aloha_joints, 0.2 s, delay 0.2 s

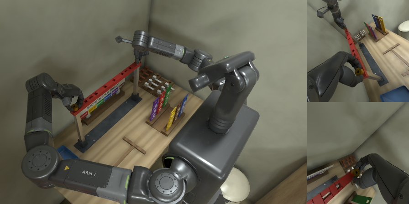R joints 67 44 -56 92 34 -110 87, 543 -352 315, 0 0 -100, 50 -87 0, 20, tips 14 30 124, 24 66 126, 6 63 124, -10 43 56, -22 42 51. L joints 86 28 -82 68 113 -71 -54, 541 81 317, 0 0 -100, -1 100 0, 20, tips 15 -29 124, 23 -63 125, 7 -65 126, -10 -42 56, -22 -41 51. Torso joints 373. Base. Camera -45 472 1127, 32 -59 -74, -80 -59 11
[1.495, 0.496, -1.430, 1.191, 1.981, -1.237, -0.946, 0.21, 0.015, -0.029, 0.124, 0.023, -0.063, 0.125, 0.007, -0.065, 0.126, -0.010, -0.042, 0.056, -0.022, -0.041, 0.051, 1.167, 0.775, -0.973, 1.602, 0.601, -1.917, 1.524, 0.20, 0.014, 0.030, 0.124, 0.024, 0.066, 0.126, 0.006, 0.063, 0.124, -0.010, 0.043, 0.056, -0.022, 0.042, 0.051, 0.373, 0.000, 0.000, 0.000]

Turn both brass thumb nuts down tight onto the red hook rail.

[1.511, 0.268, -1.406, 0.781, 2.072, -1.646, -1.574, 0.05, 0.014, -0.043, 0.120, 0.022, -0.058, 0.124, 0.006, -0.056, 0.123, -0.010, -0.043, 0.055, -0.021, -0.041, 0.051, 1.495, 0.679, -1.447, 1.338, 0.956, -2.017, 2.117, 0.05, 0.018, 0.045, 0.120, 0.022, 0.056, 0.123, 0.006, 0.060, 0.123, -0.010, 0.042, 0.056, -0.022, 0.042, 0.051, 0.374, 0.000, 0.000, 0.000]
